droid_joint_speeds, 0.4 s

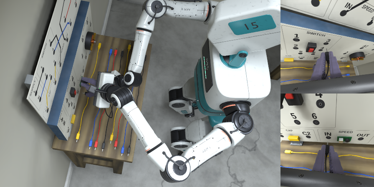R joints 100 1 -118 84 -128 64 -64, 628 28 98, 74 -1 -68, -17 -97 -18, 12. L joints 101 37 -88 92 -96 51 -118, 633 48 275, 57 -49 -66, -15 -85 50, 12. Torso joints 326. Camera 503 537 1464, -7 -35 -93, -100 1 7

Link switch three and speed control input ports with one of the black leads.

[0.00, 0.00, 0.00, 0.00, 0.00, 0.00, 0.00, 0.95, -0.01, 0.00, 0.00, 0.00, -0.01, -0.01, 0.00, 1.00, 0.000]
